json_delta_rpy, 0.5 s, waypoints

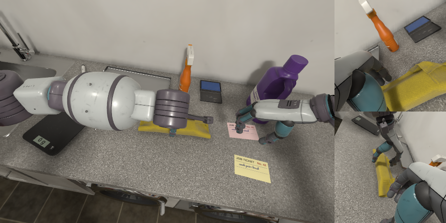R 648 -491 1064, 0 0 -100, 44 90 0, 50, tips 21 23 153, 30 93 155, 6 93 155. L 700 -233 970, 0 0 -100, -99 -17 0, 82, tips 22 -7 153, 29 -110 155, 6 -109 154. Base. Camera 354 -244 1473, 61 6 -79, 18 -98 7

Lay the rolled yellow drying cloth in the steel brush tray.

{"right": {"position": {"x": 0.1, "y": 0.1, "z": -0.1}, "thumb": {"thumb_x": -0.1, "thumb_y": 0.4, "thumb_z": 0.0}, "index": {"index_x": 0.0, "index_y": -0.2, "index_z": 0.0}, "middle": {"middle_x": 0.0, "middle_y": 0.1, "middle_z": 0.0}}, "left": {"position": {"x": 0.9, "y": -1.7, "z": -30.2}, "rotation": {"roll": -0.1, "pitch": -0.1, "yaw": -0.2}, "grip": 0.44, "thumb": {"thumb_x": 0.1, "thumb_y": -15.3, "thumb_z": 0.0}, "index": {"index_x": 1.0, "index_y": 15.8, "index_z": 0.0}, "middle": {"middle_x": 0.0, "middle_y": 17.7, "middle_z": 0.1}}, "base": {"forward": 0.1, "left": 0.0, "turn_left": 0.0}}
